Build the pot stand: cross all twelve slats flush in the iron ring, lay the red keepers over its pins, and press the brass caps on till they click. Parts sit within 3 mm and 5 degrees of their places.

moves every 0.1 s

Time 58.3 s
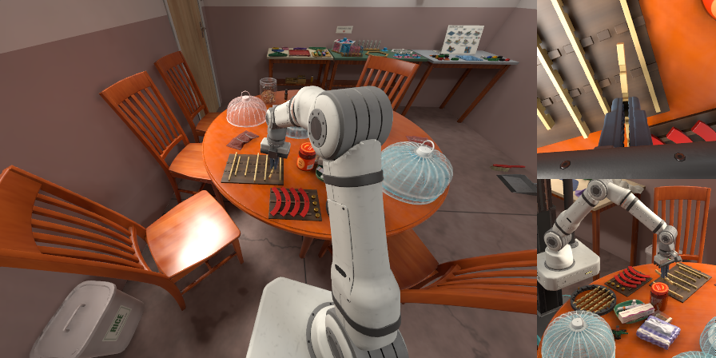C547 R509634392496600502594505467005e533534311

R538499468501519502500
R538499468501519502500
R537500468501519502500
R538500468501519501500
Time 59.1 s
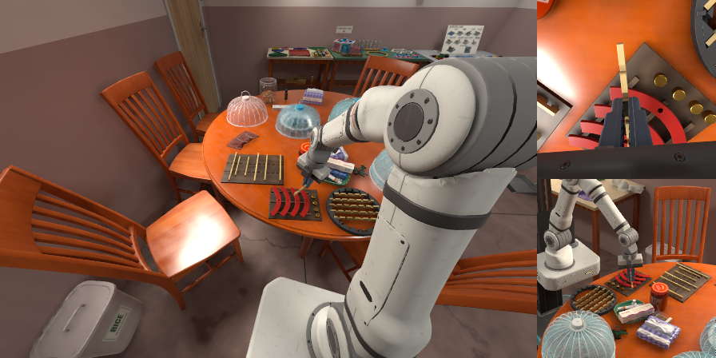C547 R538634368493599508566511426005e547520287

R538499469502519501500
R538499468502519501500
R538499468502519501500
R538500469502519501500
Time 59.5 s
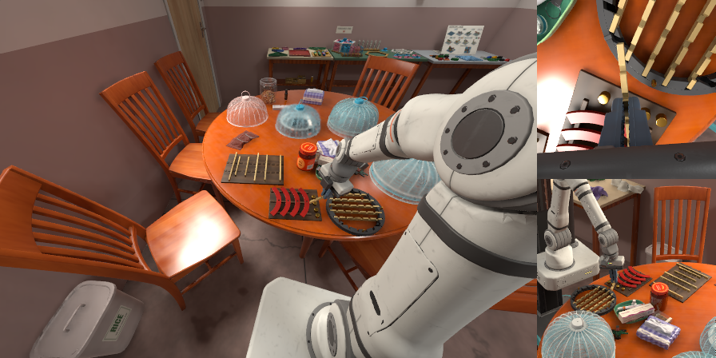C547 R556634353493599514540515410005e551517275

R538500469502519500500
R539500468502519500500
R539500468502519500500
R538501470502518500500
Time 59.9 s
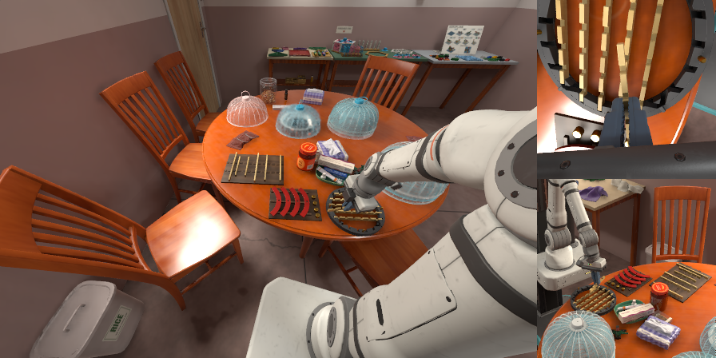C547 R571634342496598518517518403005e551515264

R533507473501516499500
R527514478501513499500
R516517487500508500500
R506514496500503500500
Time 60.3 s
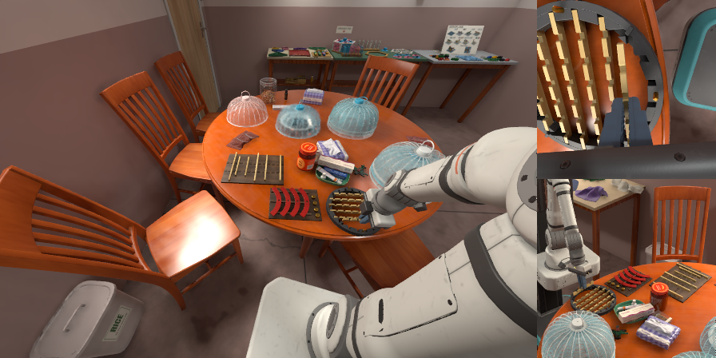C547 R584638331500598521495521402005e552515262

R501509500
hold
hold
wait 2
R500501500
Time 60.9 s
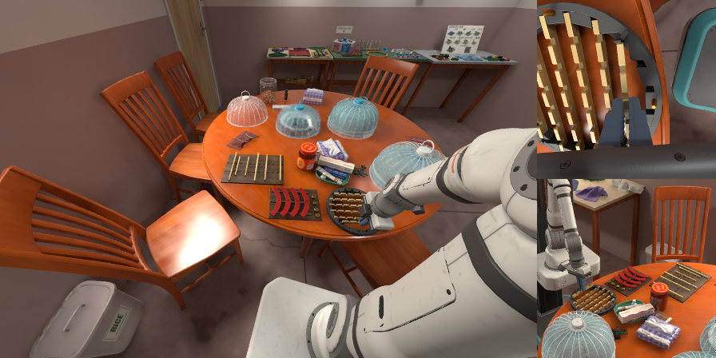C547 R584641331501598521495521402005e553515264

R500503500
R500504499
R500503499
R500502498
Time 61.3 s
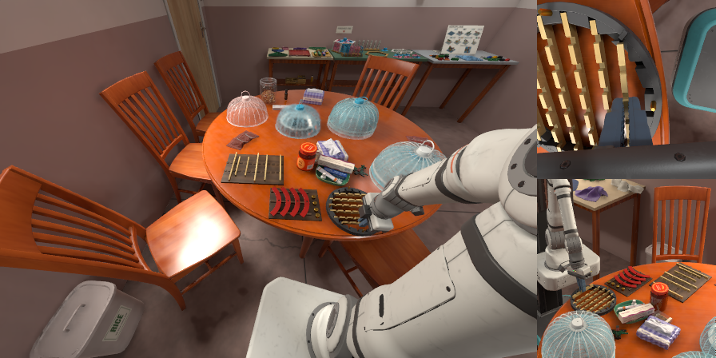C547 R584642331501598521495521402005e554515265

R500502497499500500500
R500503498495500500500
R500504500490500500500
R500505501488500501500
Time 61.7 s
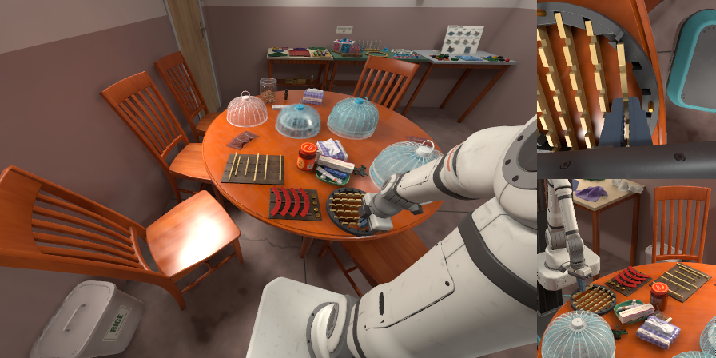C547 R584643331501599514495514401005e555516268

R500506501489500501500
R500505501492500500500
R500504501495500500500
R500502500498500500500
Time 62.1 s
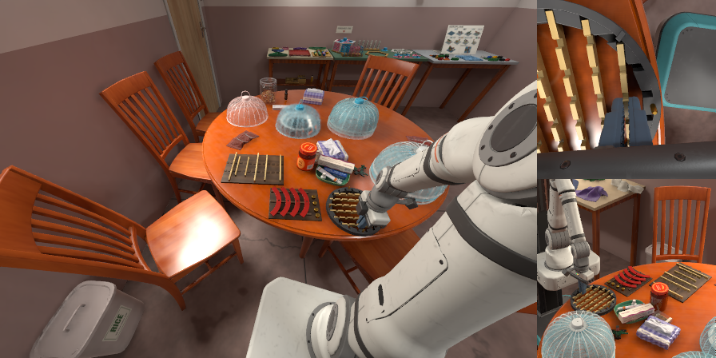C547 R584645331500600502495502400005e558517274

hold
hold
R500499500500500500510
R500499500500500500508
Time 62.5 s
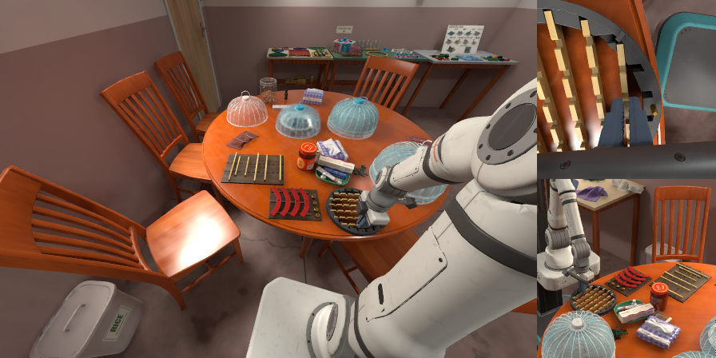C547 R584645331500600501495501400010e558517275

hold
R500498500
R500491500
R498482501500499500500
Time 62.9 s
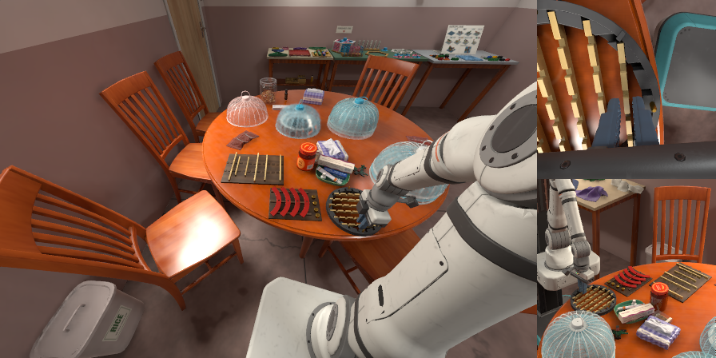C547 R584643331500600501495501400013e557517273

R492470506500496500500
R484463513499492500500
R473469522500487500500
R464482529500484500500
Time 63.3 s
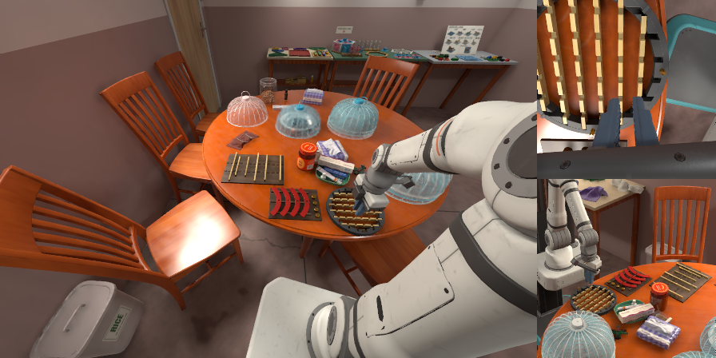C547 R576630338500600501509501400013e552515267

R460492532500482500500
R459497533500481501500
R459500532500480501500
R459501533500481501500
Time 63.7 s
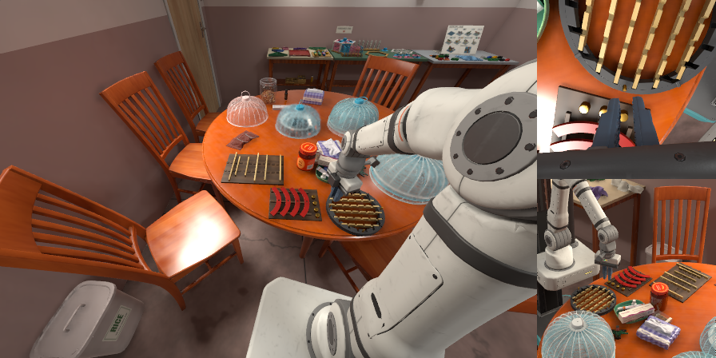C547 R559629351500600500536500407013e550516274

R459501533500481500500
R459500533500481500500
R459501532500481501500
R459501532500481501500
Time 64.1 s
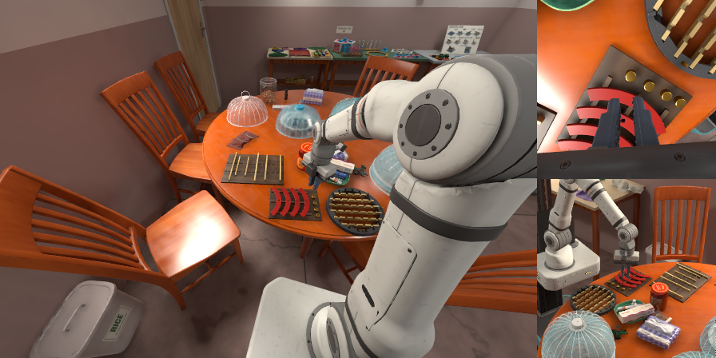C547 R541629364500600500560500420013e547519285

R459501532501481501500
R459500533501481501500
R460500532500481501500
R460500532500481500500
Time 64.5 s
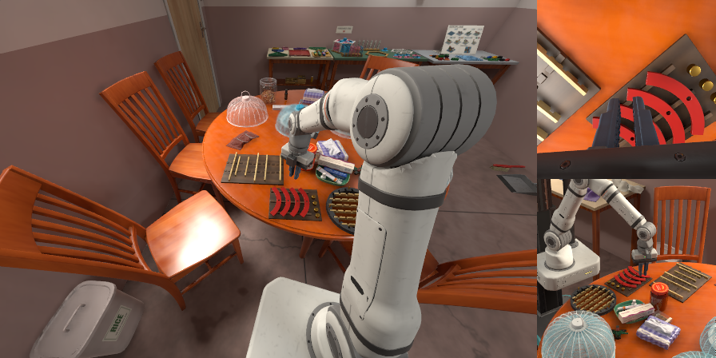C547 R524629377500600500579500439013e540524296

R459500532501481500500
R459500532501481500500
R460500533500481501500
R460500533500481501500
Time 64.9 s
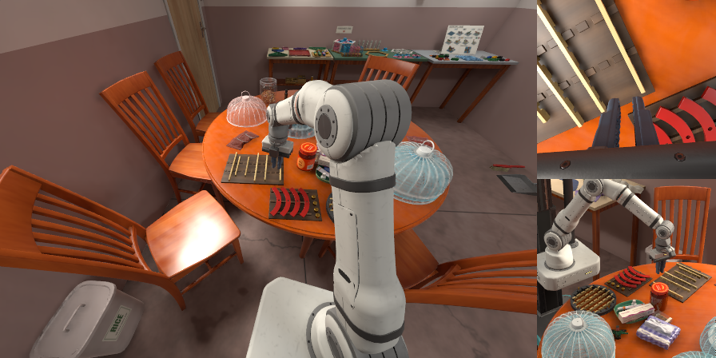C547 R507629390500600500593500463013e533531307

R459500532500481500500
R460501531501481500500
R462503530501482500500
R468505526500485501500
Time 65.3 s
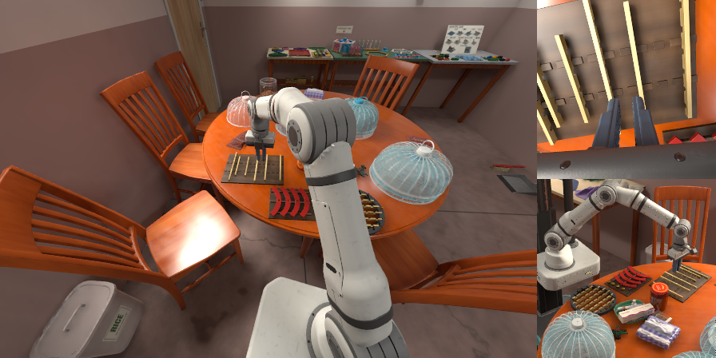C547 R491629403500600500599500488013e524542319

R478508517500490501500
R488509509500495501500
R496505503501498500500
R499502501
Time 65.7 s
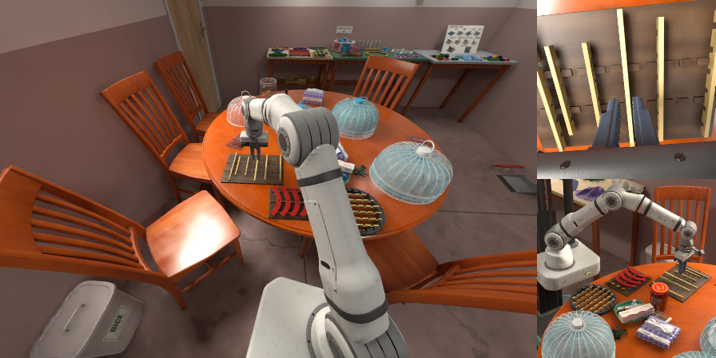C547 R486632406500600500600500496013e520548323

hold
hold
R500505500
R500511500
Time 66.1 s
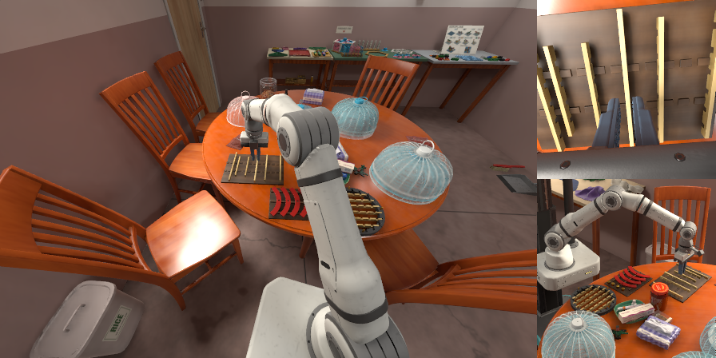C547 R486634406500600500600500496013e520548324

R500516500
R501517500
R501518500
R500517500
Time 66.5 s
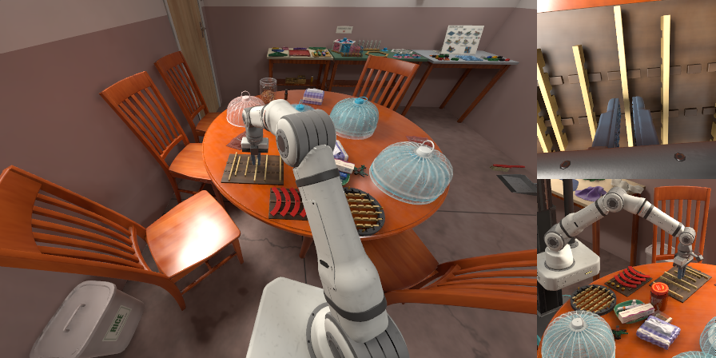C547 R487641406500600500600500496013e519550325

R500513500
R500507500
R500503500
hold
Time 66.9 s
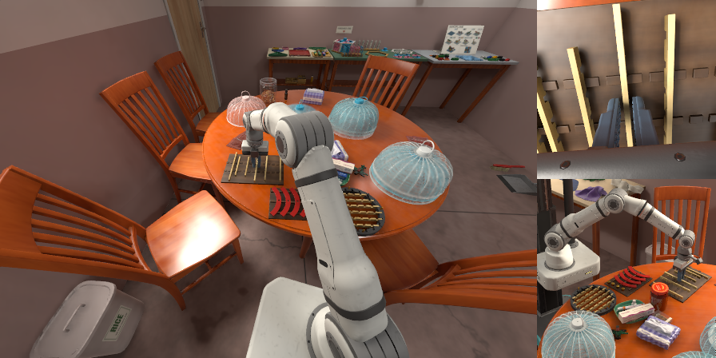C547 R486644406500600501600500496013e519551326

R500500499500500500487
hold
hold
hold
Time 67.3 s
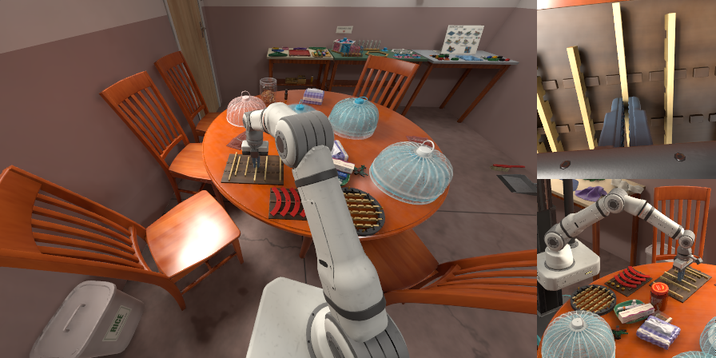C547 R486644406500600501600500496005e519551326

hold
hold
R500490500
R502480498
R513471489500500499500
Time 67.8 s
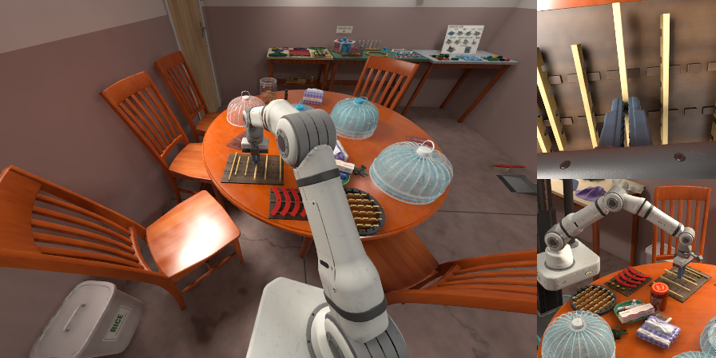C547 R487640406500600500600500496005e520550325

R525471478500500498500
R536478468499500498500
R540488462499500497500
R543496461499500497500
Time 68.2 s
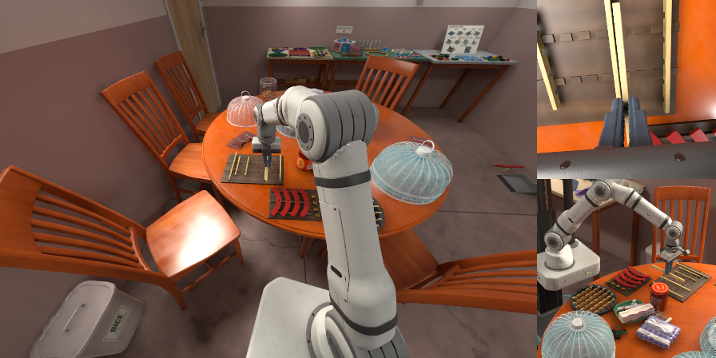C547 R502631392503600500600497495005e527537314

R543499461500500496500
R545500462500500496500
R545499463499500497500
R547499465499500497500
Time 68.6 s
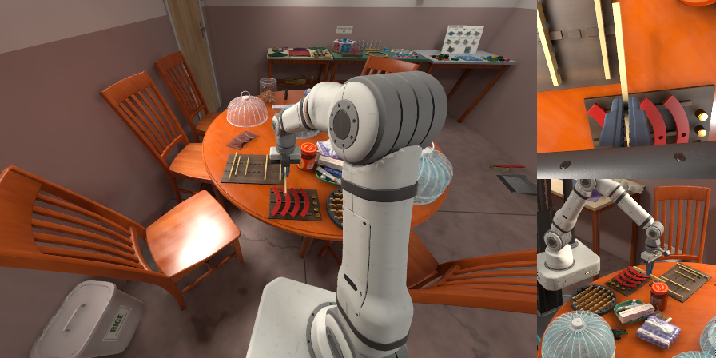C547 R521631377507600500600493495005e535527301

R548499467499500496500
R549500469500500496500
R550499471500500497500
R551499473500500497500
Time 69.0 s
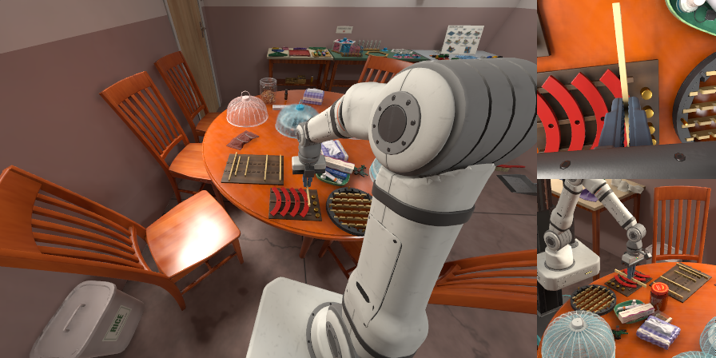C547 R541631365511599500599489495005e543521290

R552499474499500496500
R553500476499500496500
R554500478500500497500
R554500479500500497500
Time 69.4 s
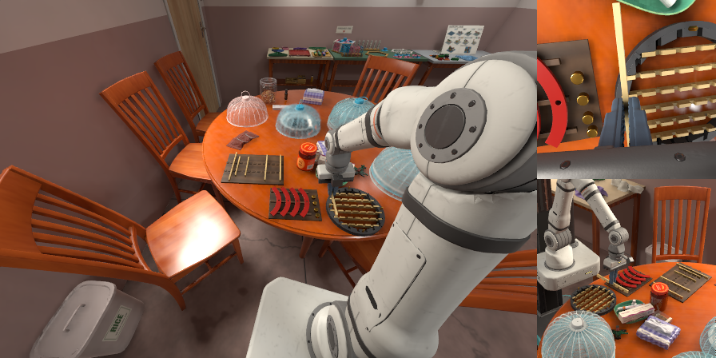C547 R561631356515599500599485496005e549518281

R553503479500500496500
R545512483
R535520487499500497500
R520522493
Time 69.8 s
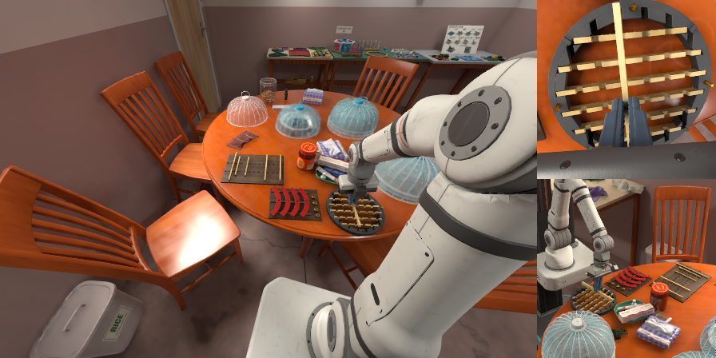C547 R579636349519598500598481496005e553518280

R507518498
R501509500
hold
R500500500
hold
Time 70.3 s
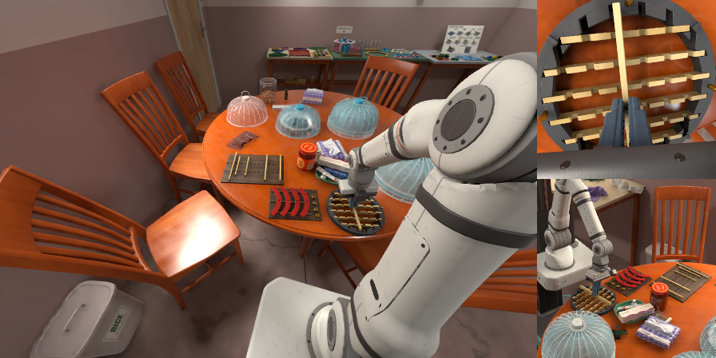C547 R581641348520598499598480496005e555519283

hold
R500502500
R500504500
R499504500
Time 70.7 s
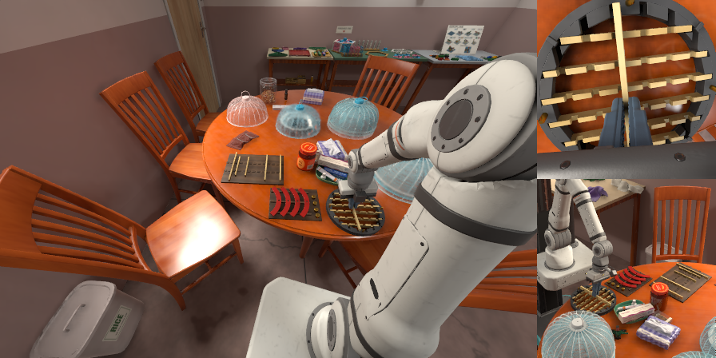C547 R581642348520598499598480496005e555519284

R498502500
R497501500
R498502500500500501500
R499503500501500505500
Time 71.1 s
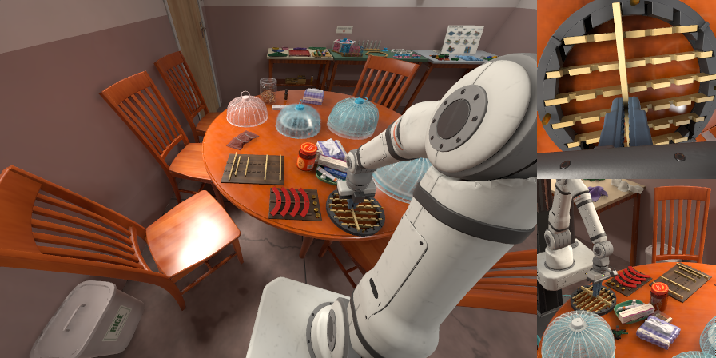C547 R581642348519598500598481496005e555519284

R501503500501500510500
R501504500501500512500
R501505500501500511500
R501505500501500508500
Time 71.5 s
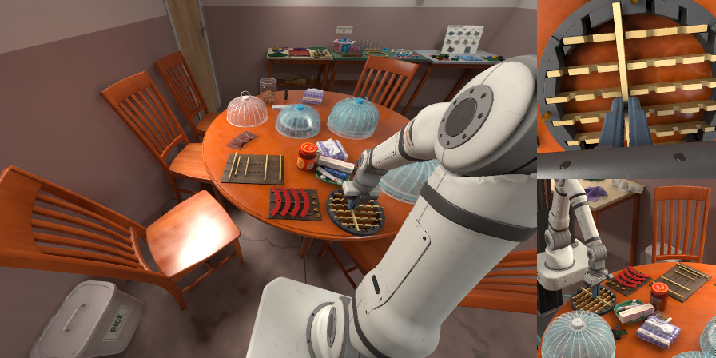C547 R581644348503600501600497496005e558520285

R501504500500500505500
R500502500
R500501500500500501500
hold
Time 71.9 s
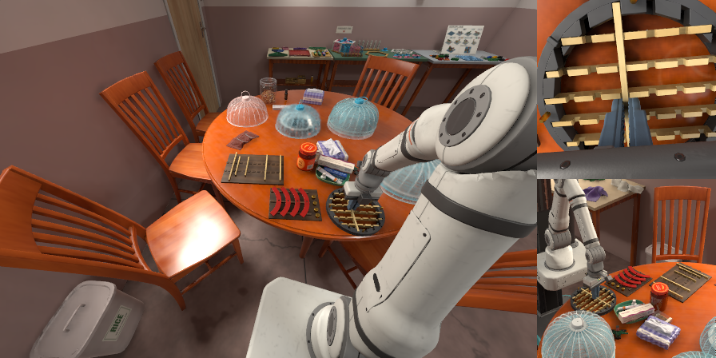C547 R581645349500600501600500496005e559521286

hold
R500500500500500500510
R500499500500500500508
hold
R500498500
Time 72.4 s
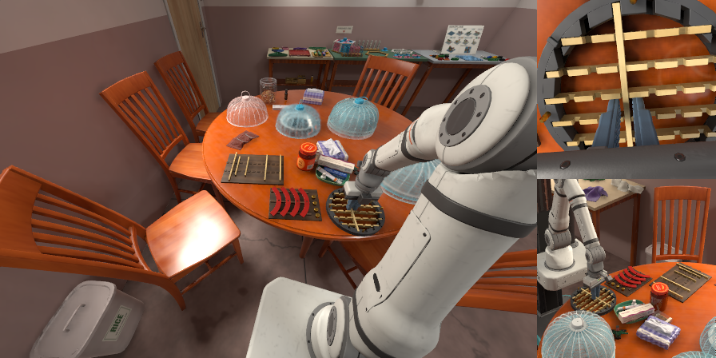C547 R581645349500600500600500496013e559521286

R500490500
R498480501
R489469505
R478464510
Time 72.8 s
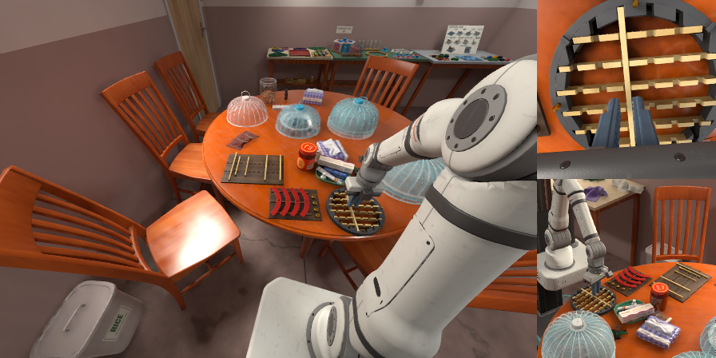C547 R579638349500600501600500496013e557519282

R465470517
R456482523
R450493526
R449498526
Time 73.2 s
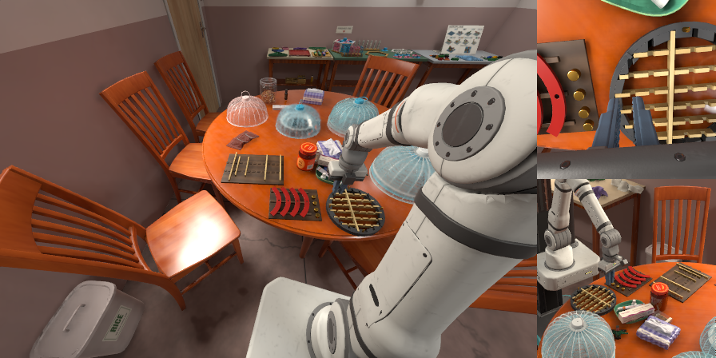C547 R565629356500600501600500496013e552518281

R448500525
R448501525
R448501526
R449501526
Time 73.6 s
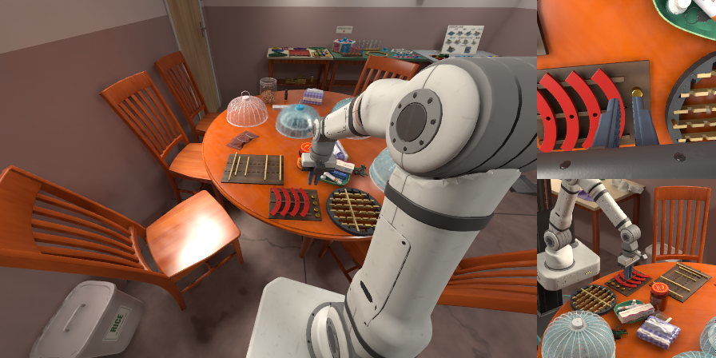C547 R544629366500600500600500496013e546521289

R449501526
R449500526
R448500525
R448500525
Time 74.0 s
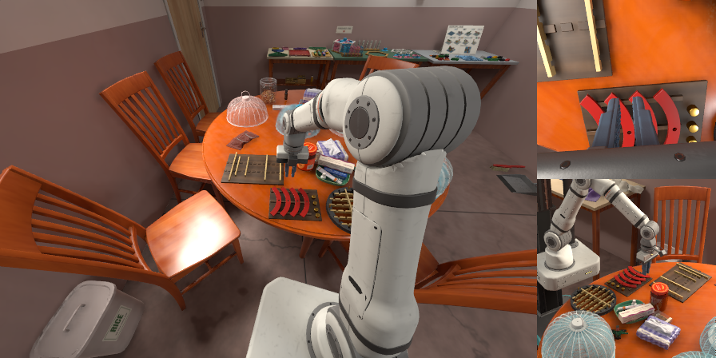C547 R520629378500600500600500496013e538526299

R449500525
R449500526
R449501526
R449501526
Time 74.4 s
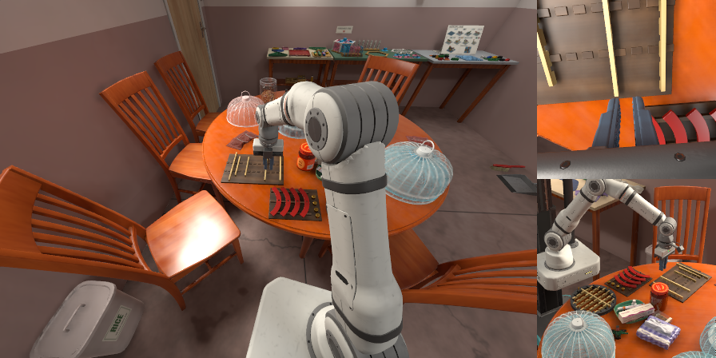C547 R498629388500600500600500496013e528533309

R449500525
R448500525
R448500525
R449501525
